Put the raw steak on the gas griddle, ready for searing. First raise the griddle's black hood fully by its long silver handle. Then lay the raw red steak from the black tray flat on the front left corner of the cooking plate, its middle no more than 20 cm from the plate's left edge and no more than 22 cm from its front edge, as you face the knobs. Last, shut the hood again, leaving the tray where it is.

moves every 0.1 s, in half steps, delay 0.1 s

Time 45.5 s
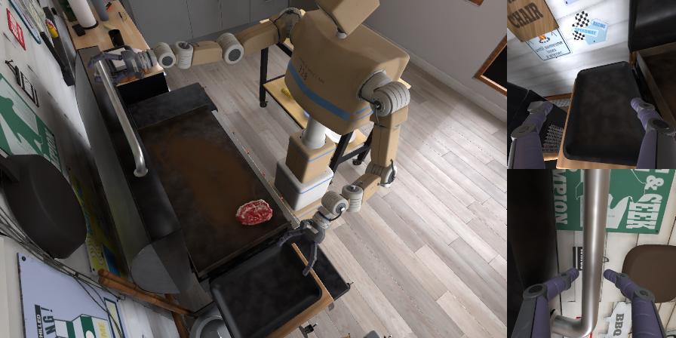C555 R374642445414496450504400502037t500473646i500526647e483657510 L542738323443556441445527579121t500569646i500431647e630715397

hold
Rt500505500i500495500
hold
Rt500505500i500494500
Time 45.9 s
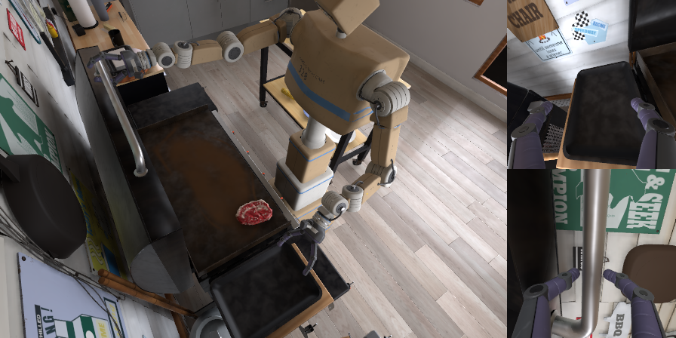C555 R374642445414496450503400502032t500476646i500524647e483655509 L542738323443556441445527579121t500569646i500431647e630715397

Rt500505500i500494500
Rt500505500i500494500
Rt500505500i500494500
Rt500505500i500494500
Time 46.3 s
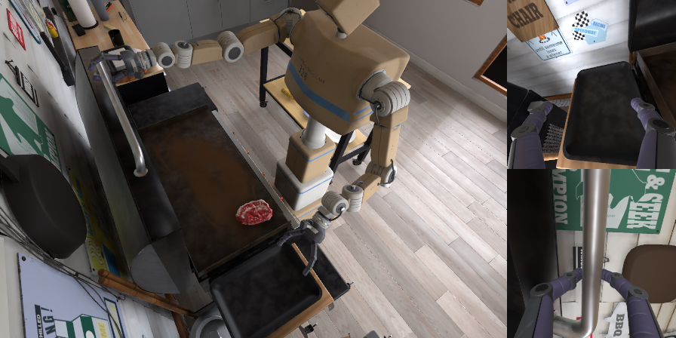C555 R374642445414496450503400502019t500482646i500517647e483655509 L542738323443556441445527579121t500569646i500431647e630715397

Rt500505500i500494500
Rt500505500i500494500
Rt500505500i500494500
Rt500505500i500494499
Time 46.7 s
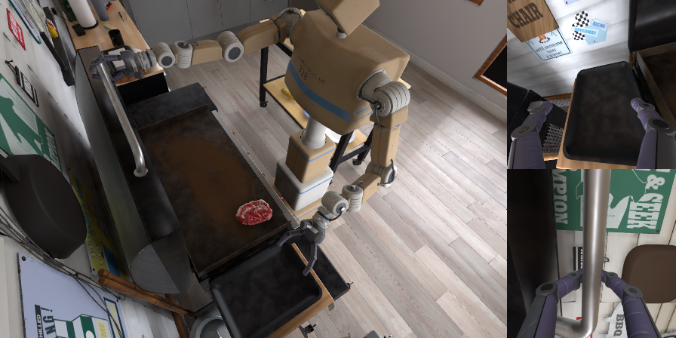C555 R374642445414496450503400502006t500488646i500510647e483655509 L542738323443556441445527579121t500569646i500431647e630715397

Rt500505500i500494499
Rt500505500i500496500
Rt500504498i500493497
Rt500503498i500494497
Rt500504498i500493497
hold
